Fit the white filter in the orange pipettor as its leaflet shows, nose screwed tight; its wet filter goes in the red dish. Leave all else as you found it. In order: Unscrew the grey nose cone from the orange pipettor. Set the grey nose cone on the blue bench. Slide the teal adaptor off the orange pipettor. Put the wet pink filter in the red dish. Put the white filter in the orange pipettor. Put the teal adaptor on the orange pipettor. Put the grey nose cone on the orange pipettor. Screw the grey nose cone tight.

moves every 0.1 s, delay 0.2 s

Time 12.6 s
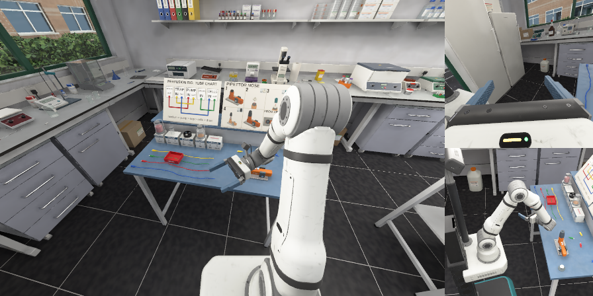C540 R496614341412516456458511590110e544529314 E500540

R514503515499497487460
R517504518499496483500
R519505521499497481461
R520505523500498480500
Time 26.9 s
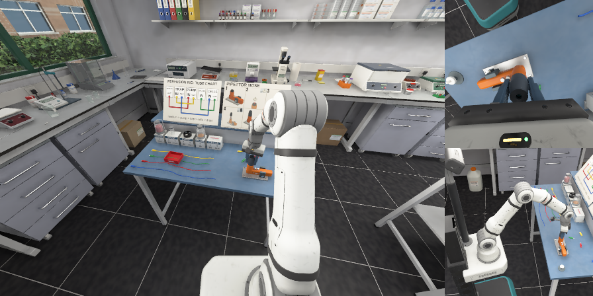C540 R545648397500600500401500516037e542535323 E500540

hold
R502499499500498500500
hold
hold
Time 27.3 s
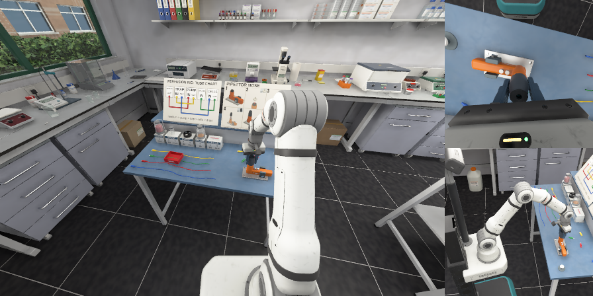C540 R545648397500600500400500490037e542535323 E500540

R500500500
hold
hold
hold
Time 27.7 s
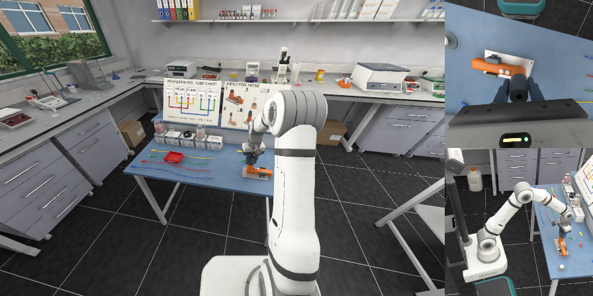C540 R545648397501600500401501490037e541535323 E500540

R500500500500500500510
R500500500500500500508
hold
hold
R501499499500502500500
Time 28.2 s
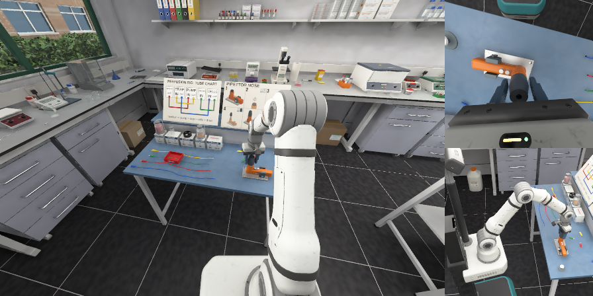C540 R545648397501600500401500490045e541535323 E500540

R501499499500519500500
R501499499500539500500
R501500499500550500500
R501500500500552501500
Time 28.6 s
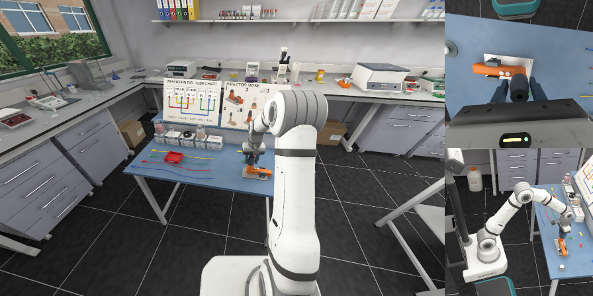C540 R545648397501600500402501518045e541535323 E500540

R500500500500552501500
R500500500500551500500
R500500500500551500500
R500499500500552500500
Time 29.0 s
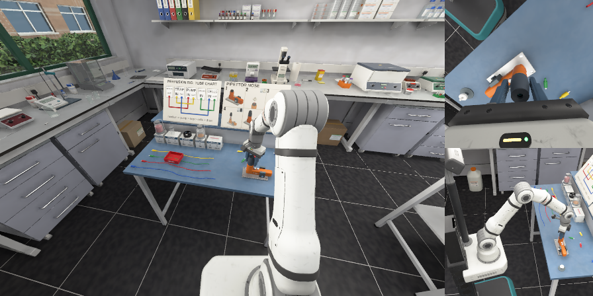C540 R545648397500600500449500586045e542535323 E500540

R500499500500552500500
R500500500500551500500
R500500500500551500500
R500500499500552500500
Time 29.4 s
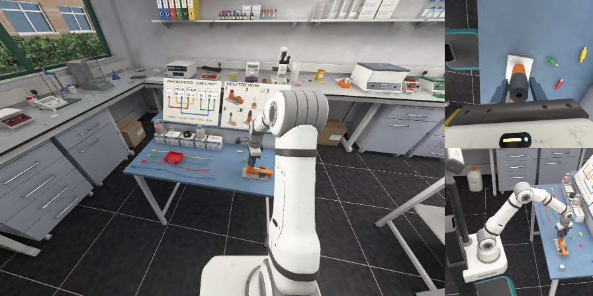C540 R545648397500600500523500597045e542535323 E500540

R500500499500552501500
R500500500500552501500
R500499500500552500500
R500499500499549500500
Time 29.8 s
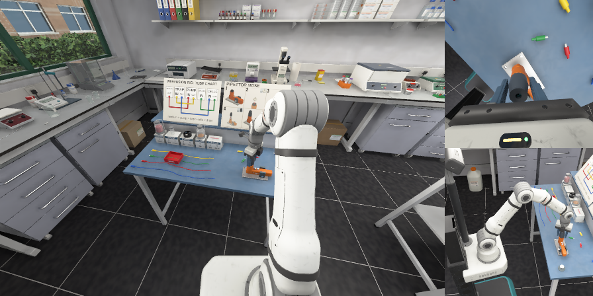C540 R545648397500600500579500562045e542535323 E500540

R500500500500532500500
R500500500500513500500
hold
R500499500500500500460
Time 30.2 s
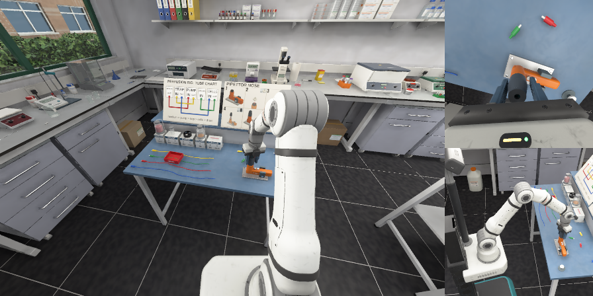C540 R545648397500600500598500518045e542535323 E500540

R501500500500499500460
R500500500500499500460
R501500500500500500460
R502500500
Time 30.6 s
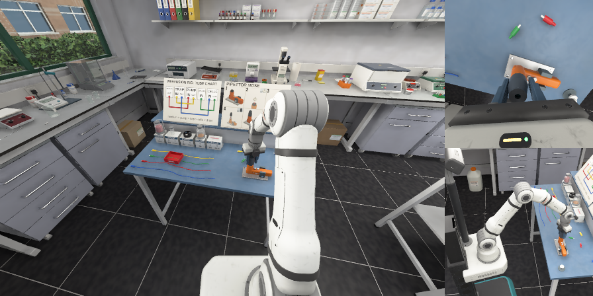C540 R545648397500600500598500519038e542535323 E500540

hold
R502500500500497500500
R502500500500480499500
R502500500500460499500
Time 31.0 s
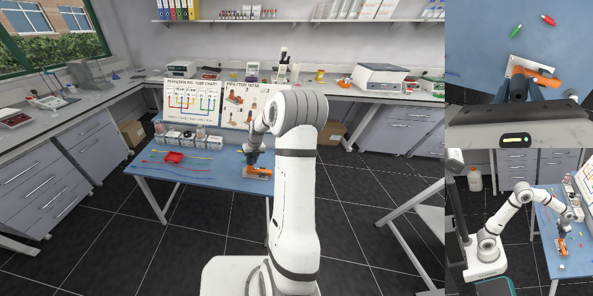C540 R545648397500600500597500523037e542534323 E500540

R502500500500449500500
R502500500501447500500
R502500500501447500500
R502500500501446500500
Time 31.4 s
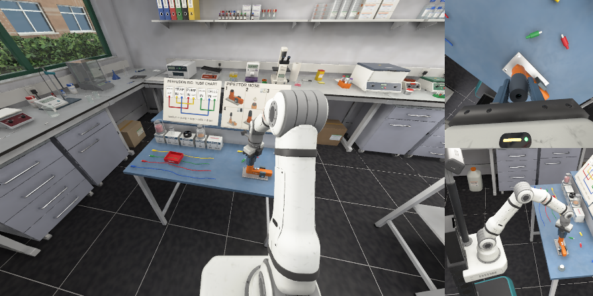C540 R545648397500600500558500581037e542535323 E500540

R502500500501446499500
R502500500501446500500
R501500500501446500500
R501500500501447500500
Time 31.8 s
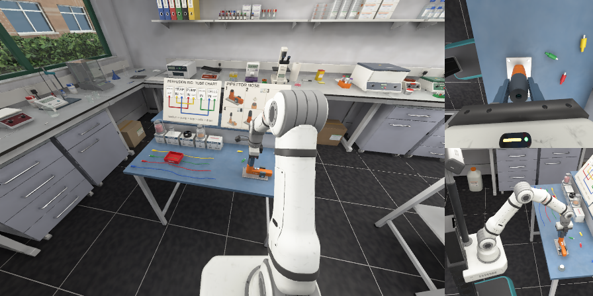C540 R545648397500600499493501600037e542535323 E500540

R501500499501447500500
R501500499501446500500
R502500499501446500500
R502500499501446500500
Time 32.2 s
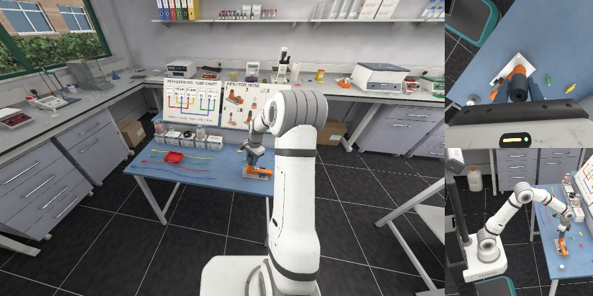C540 R545648397500600499419501559037e542535323 E500540

R502500499501446500500
R502500499501446501500
R502500499501447501500
R502500499500447500500
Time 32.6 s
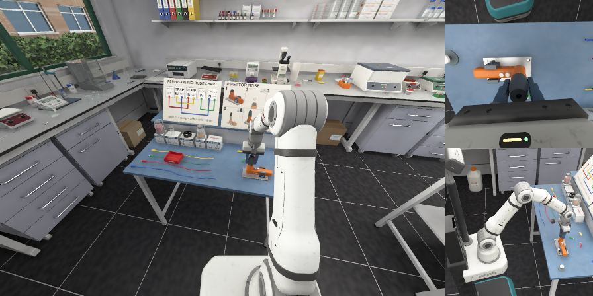C540 R545648397501600500400501494037e542535323 E500540

R502500499500446500500
R502500499500446500500
R502500499500446500500
R502500499500446500500
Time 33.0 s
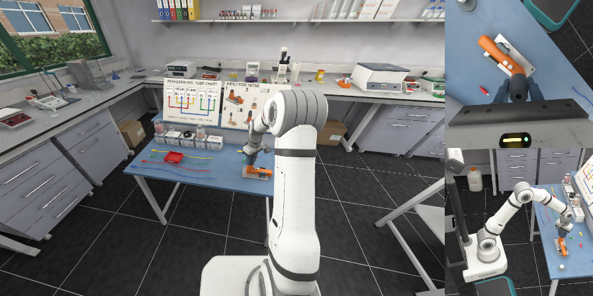C540 R545648397501600500433500426037e542535323 E500540

R503500499500447500500
R503500499500447500500
R503500499500446500500
R503500500500446500500
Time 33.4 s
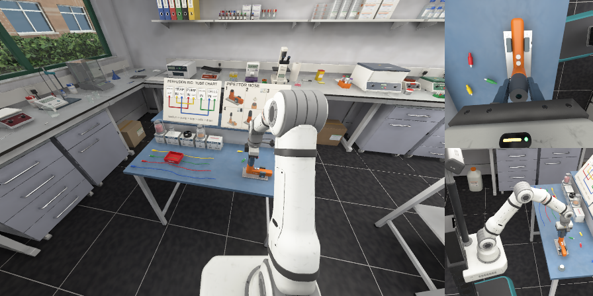C540 R545647397500600500505500400037e542534322 E500540

R503500500500447500500
R503500500500447500500
R503500500500446500500
R502500500501448500500
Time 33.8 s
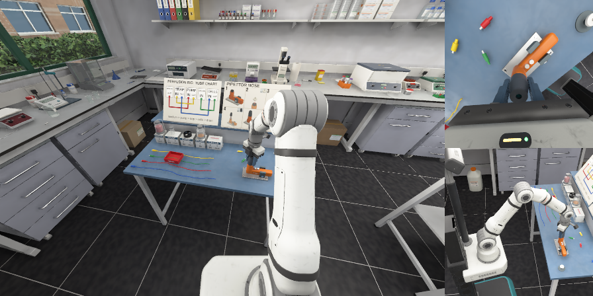C540 R545647397500600500573500432037e542534323 E500540

R502500500501466500500
R502500500500486500500
hold
hold
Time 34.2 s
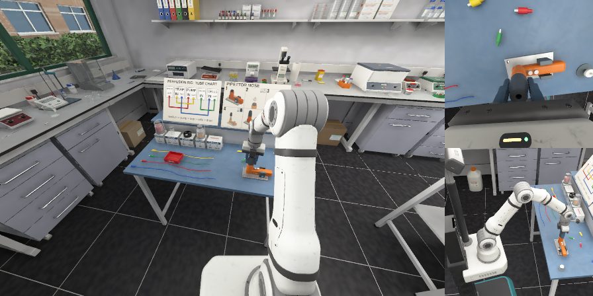C540 R545647397500600500597500476037e542534322 E500540

R500500500
hold
hold
hold
R501500500500500500510
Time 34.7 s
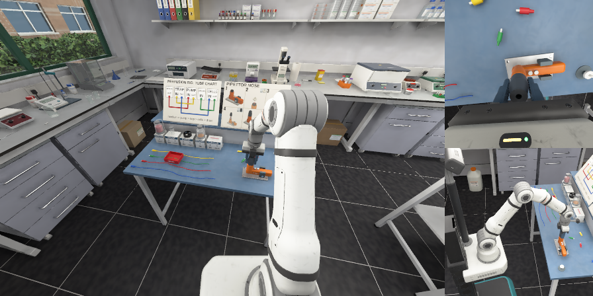C540 R545647397500600500597500476037e541534322 E500540

R501500500500500500508
R500500500
hold
R500500500500501500500
R501500500500515500500
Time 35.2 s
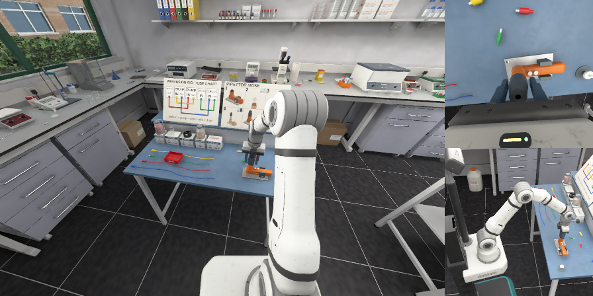C540 R545648397500600500597500476045e541534322 E500540

R501500500500536500500
R501500500500549500500
R501499500500553500500
R500499500500553500500
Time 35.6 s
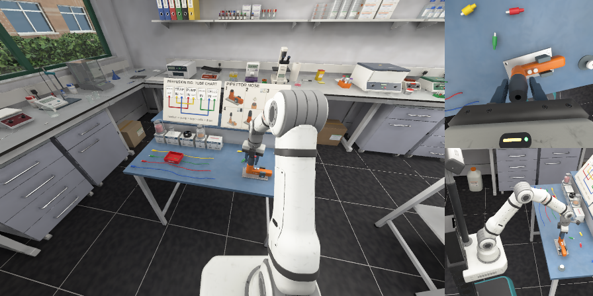C540 R545648397500600500578500437045e542535323 E500540

R500500499500553500500
R500500499500553500500
R500500500500553500500
R500500500500552500500
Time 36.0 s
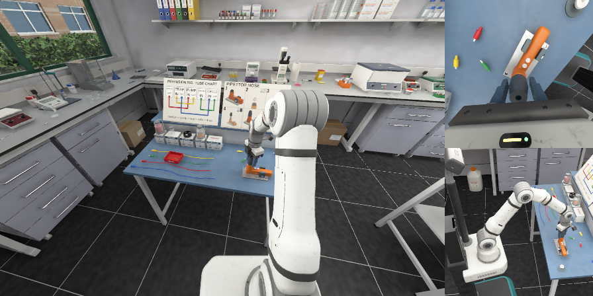C540 R545648397500600500520500402045e542534322 E500540

R500500500500552500500
R500499500500553500500
R500499500500553501500
R500500500500553501500
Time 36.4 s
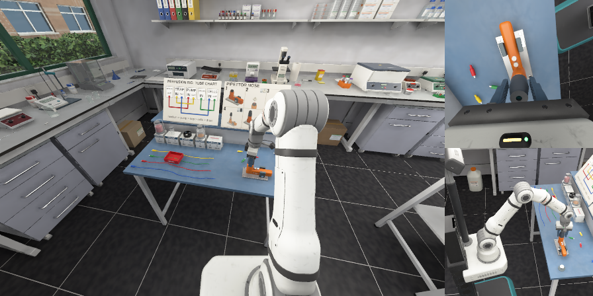C540 R545648397501600500446500416045e542534322 E500540

R500500500499553500500
R500500500499553500500
R500500500500552500500
R500500499500552500500
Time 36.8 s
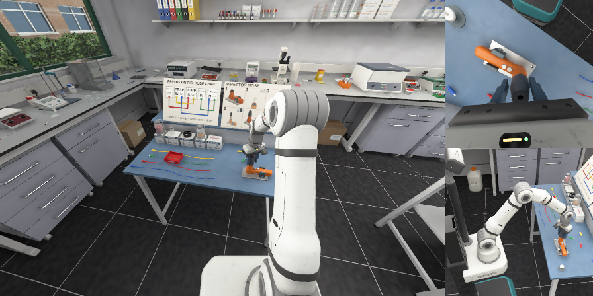C540 R545647397500600500402500479045e542534322 E500540

R500500499500553500500
R500500500500553500500
R500499500500553501500
R500499500500553501500
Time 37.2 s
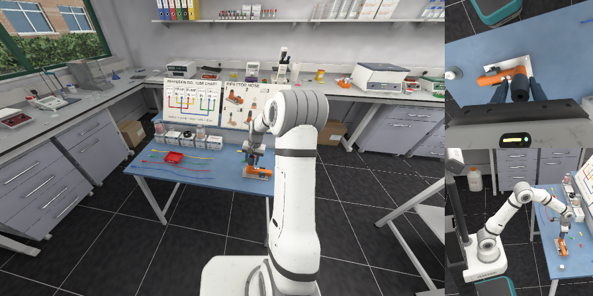C540 R545648397501600500416501554045e542534322 E500540

R500500500500553500500
R500500500500553500500
R500500500500553500500
R500500500500552500500
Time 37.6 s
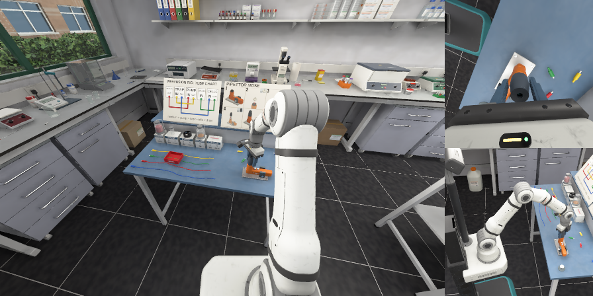C540 R545648397500600500488500599045e542534322 E500540

R500500500500552500500
R500500500500553500500
R500499500500553501500
R500499500500553501500
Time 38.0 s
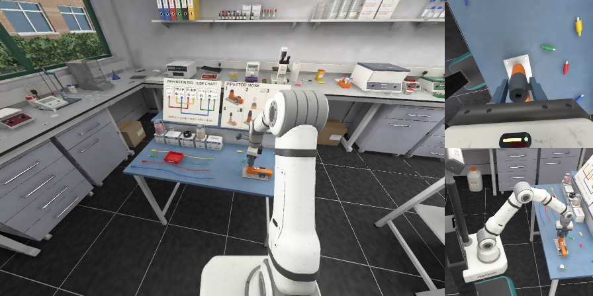C540 R545648397501600500553500585045e542534322 E500540

R500500500500552500500
R500500499500537500500
R500500499500516500500
hold
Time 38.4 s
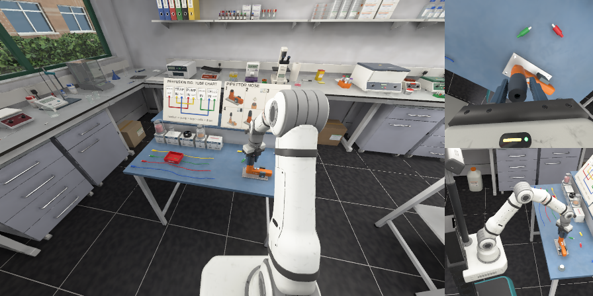C540 R545648397500600500597500526045e542534322 E500540

R500500500500500500460
R500500500500500500460
R500500500500500500460
R500499500500500500460
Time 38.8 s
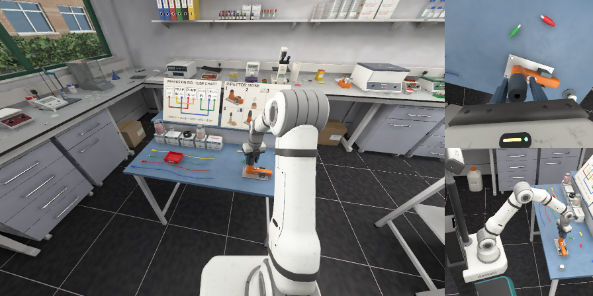C540 R545648397500600500598500519045e542534322 E500540

hold
hold
R502499501500499500500
R502499501500484500500
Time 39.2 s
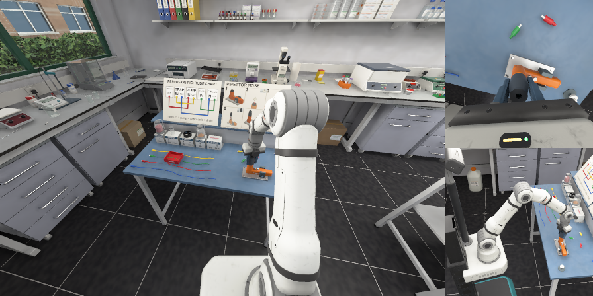C540 R545648397500600500598500518037e542534322 E500540

R502499501500464500500
R502499501500451499500
R502499500500447499500
R501499500500446500500
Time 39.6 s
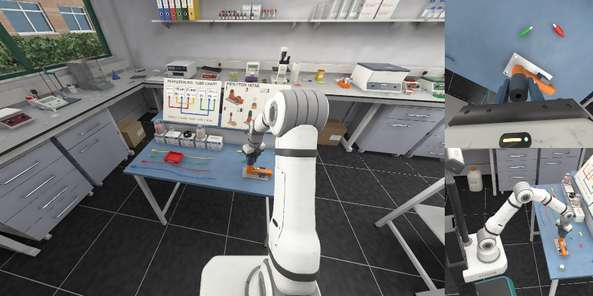C540 R545648397500600500581500558037e542534322 E500540

R501499500501446500500
R501499500501446500500
R501499500501447500500
R501499500501447500500
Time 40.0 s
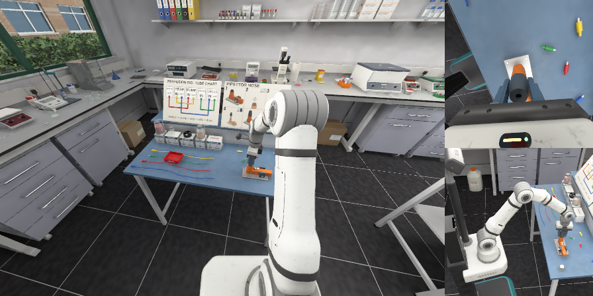C540 R545648397500600499516501599037e542535322 E500540

R501499500501447500500
R501499499501447500500
R501499499501447500500
R501499499501447500500
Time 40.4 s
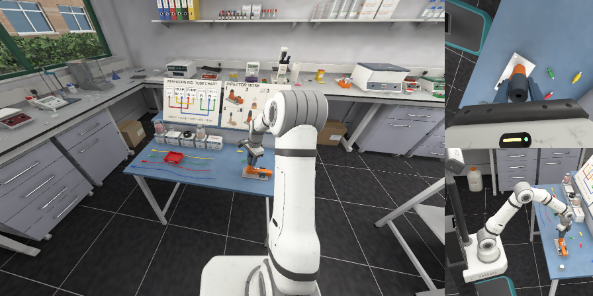C540 R545647397500600499434501575037e542535322 E500540

R501499499501447500500
R501499499501447500500
R502499499501447501500
R502499498501447501500
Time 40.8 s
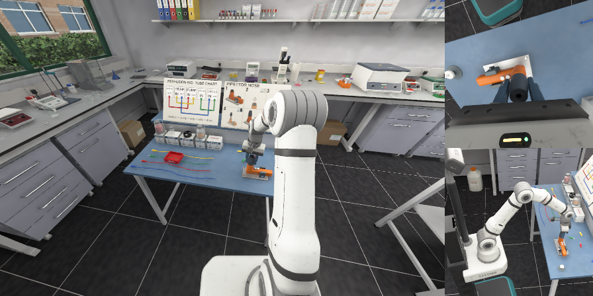C540 R545647397501600500400501507037e542535322 E500540

R502499498500447500500
R502499498500447500500
R502499498500447500500
R503499499500447500500
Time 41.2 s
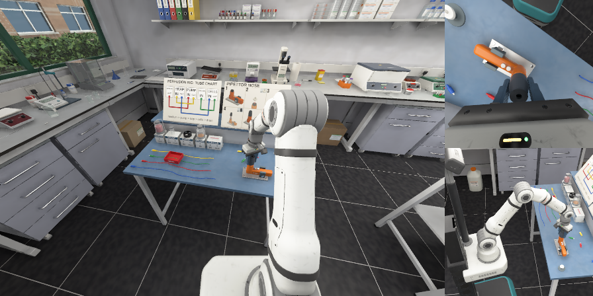C540 R545647397500600500424500435037e542534322 E500540

R503499499500447500500
R503499499500447500500
R503499499500447500500
R503499499500447500500
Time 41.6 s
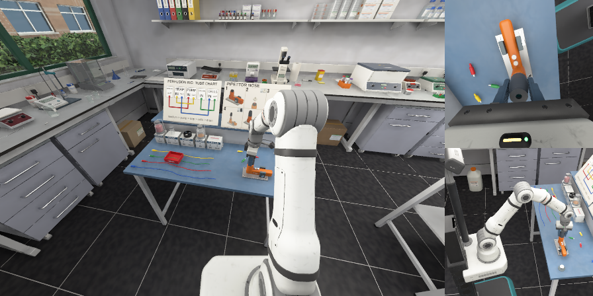C540 R545647397500600500492500400037e542534322 E500540

R503499500501447500500
R503499500501447500500
R503498500501447500500
R503498500501447500500
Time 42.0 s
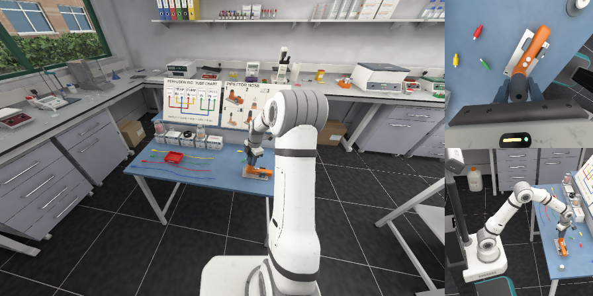C540 R545647397500600499565499424037e542534322 E500540

R503497500501448500500
R502498500501463500500
R502499501500484499500
R502499501500496499500
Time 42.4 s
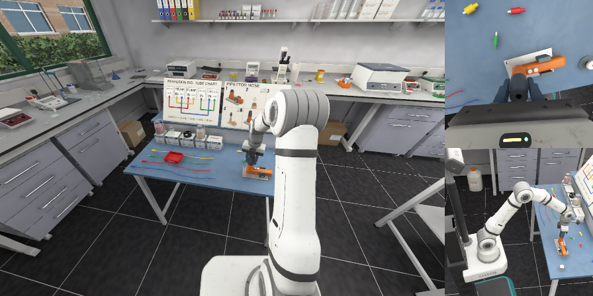C540 R545647397500600500597500475037e542534322 E500540

hold
hold
R502491500
R501481501
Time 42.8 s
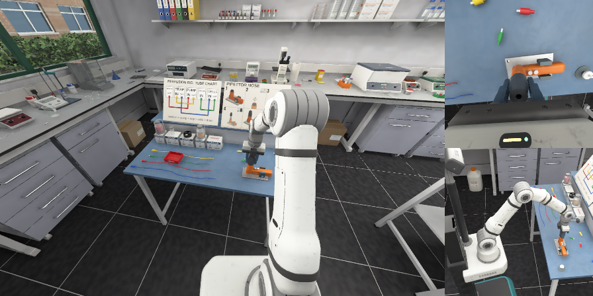C540 R545647397500600500597500477037e542534322 E500540

R499469501
R492466500500499500500
R474481502500497500500
R458504503500495500500
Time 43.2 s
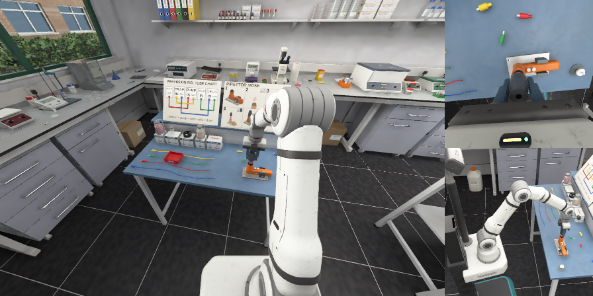C540 R543634397500600500598500478037e541531317 E500540

R453524504500494500500
R459536503500494501500
R470544502500495501500
R479549502500495500500
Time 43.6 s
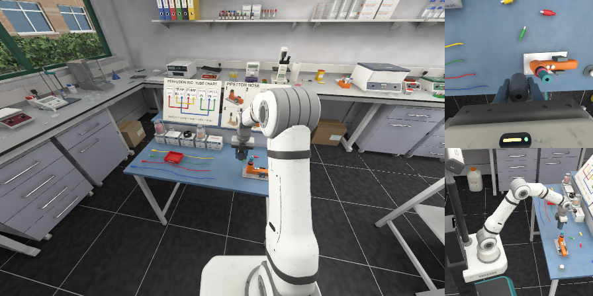C540 R525646399500600500599500486037e533534322 E500540

R487549501500495500500
R493544500500495501500
R498532499
R500520499501499500500
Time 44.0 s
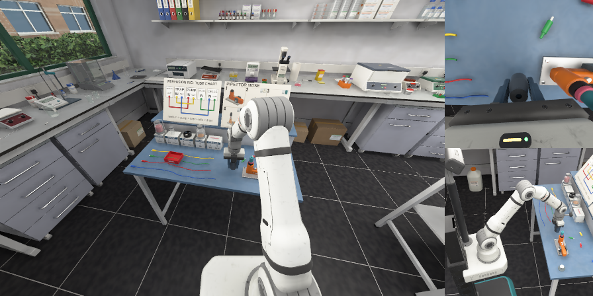C540 R520664399500600499600500493037e529543332 E500540

R500511500
R500506500
R500503500
hold
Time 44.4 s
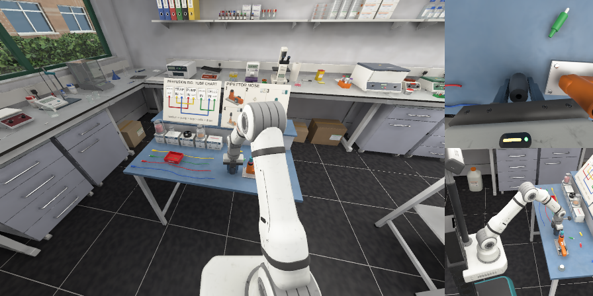C540 R519670399500600500600500494037e528546334 E500540

hold
R500500500
hold
hold
hold
R500500500500500500517
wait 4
